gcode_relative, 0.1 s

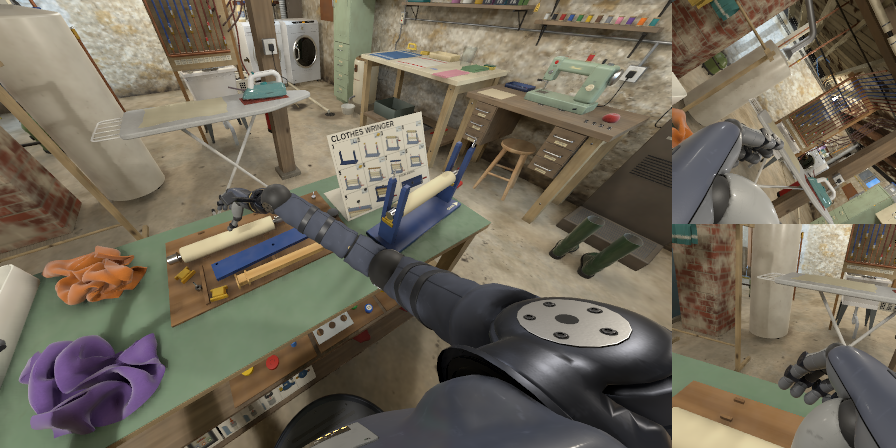R 691 49 126, 18 59 -79, 95 10 30, 62, tips 15 9 124, 21 85 126, 4 85 125, -13 85 122, -28 87 110. L 414 341 290, 67 -72 17, -73 -68 -3, 96, tips 15 12 123, 21 -106 124, 4 -106 125, -13 -107 122, -28 -104 102. Base. Head -26 46. Camera 123 -35 583, 63 -30 -72, -43 -90 0

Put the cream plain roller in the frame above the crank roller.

T1 G91 G1 X1.1 Y4.8 Z-10.2 A0.2 B0.3 C-0.1 S61.9
T2 G91 G1 X0.0 Y0.3 Z-0.1
